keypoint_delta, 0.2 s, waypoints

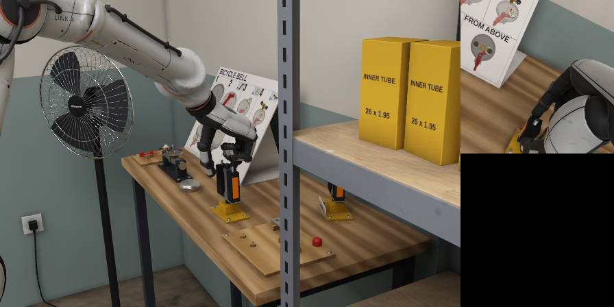R -34 395 1159, -13 97 22, 87 1 50, 20, tips 21 37 177, 23 96 178, 8 62 105, -14 57 93, -31 56 84. Camera 506, -1 30 95, 100 4 0

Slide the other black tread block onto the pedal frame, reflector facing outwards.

R500502500504500502496500498i498500500m501500500r500500500l500500500
